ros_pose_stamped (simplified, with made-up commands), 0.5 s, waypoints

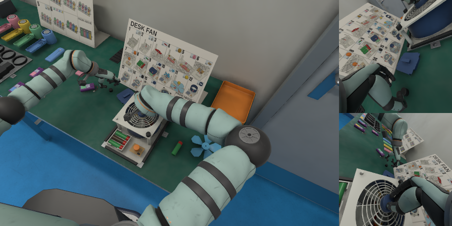R 522 -114 114, 0 0 -100, 85 53 0, 11, tips 13 27 105, 18 50 106, 3 51 105. L 669 85 32, 1 0 -100, -49 87 0, 18, tips 14 -18 91, 14 -60 92, 5 -37 62. Base. Camera 127 -276 738, 54 7 -84, 19 -98 4
right_pose: {position: {x: 0.5218, y: -0.1141, z: 0.1144}, orientation: {x: 0.485, y: 0.875, z: 0.001, w: 0.000}}
right_gripper: {position: 0.0112}
right_thumb: {thumb_x: 0.0129, thumb_y: 0.0271, thumb_z: 0.1046}
right_index: {index_x: 0.0180, index_y: 0.0504, index_z: 0.1056}
right_middle: {middle_x: 0.0034, middle_y: 0.0514, middle_z: 0.1051}
left_pose: {position: {x: 0.6687, y: 0.0847, z: 0.0319}, orientation: {x: -0.255, y: 0.967, z: 0.000, w: 0.004}}
left_gripper: {position: 0.0181}
left_thumb: {thumb_x: 0.0140, thumb_y: -0.0179, thumb_z: 0.0906}
left_index: {index_x: 0.0139, index_y: -0.0605, index_z: 0.0917}
left_middle: {middle_x: 0.0052, middle_y: -0.0366, middle_z: 0.0622}
base: {forward: 0.0000, left: 0.0000, turn_left: 0.000}

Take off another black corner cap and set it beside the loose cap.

right_pose: {position: {x: 0.5213, y: -0.1153, z: 0.1075}, orientation: {x: 0.485, y: 0.874, z: 0.001, w: 0.000}}
right_gripper: {position: 0.0131}
right_thumb: {thumb_x: 0.0126, thumb_y: 0.0260, thumb_z: 0.1053}
right_index: {index_x: 0.0178, index_y: 0.0511, index_z: 0.1054}
right_middle: {middle_x: 0.0034, middle_y: 0.0509, middle_z: 0.1055}
left_pose: {position: {x: 0.6415, y: 0.0066, z: 0.0924}, orientation: {x: -0.173, y: 0.985, z: 0.000, w: -0.002}}
left_gripper: {position: 0.0184}
left_thumb: {thumb_x: 0.0145, thumb_y: -0.0175, thumb_z: 0.0907}
left_index: {index_x: 0.0140, index_y: -0.0597, index_z: 0.0917}
left_middle: {middle_x: 0.0052, middle_y: -0.0367, middle_z: 0.0622}
